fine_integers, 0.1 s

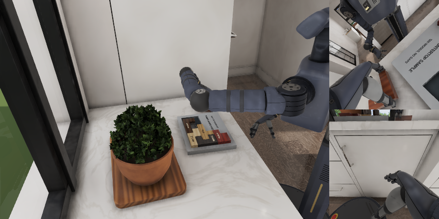R 236 -74 711, -33 49 -81, 83 56 -1, 96, tips 15 -12 123, 21 106 124, 4 106 125, -13 107 122, -28 104 102. L 503 124 916, 0 0 -100, 77 64 0, 84, tips 15 3 126, 24 -96 126, 6 -96 125, -10 -40 59, -21 -40 54. Base. Camera -142 1123 1649, 59 -61 -53, -74 -66 -6
23585,-7401,71144,-12029,-22543,-3838,9600,1496,-1204,12306,2111,10567,12423,396,10635,12532,-1254,10671,12162,-2813,10438,10222,50250,12442,91563,-13255,-28463,-24,8385,1513,283,12554,2358,-9583,12579,650,-9621,12546,-976,-4013,5932,-2106,-3962,5391,0,0,0

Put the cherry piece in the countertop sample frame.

23577,-7399,71145,-12029,-22545,-3839,9600,1492,-1200,12307,2112,10562,12425,393,10631,12533,-1256,10666,12164,-2814,10435,10224,50261,12442,91951,-13254,-28466,-21,6906,1633,-3257,12646,2259,-7664,12667,550,-7789,12431,-984,-4103,5801,-2106,-4062,5191,2,0,1
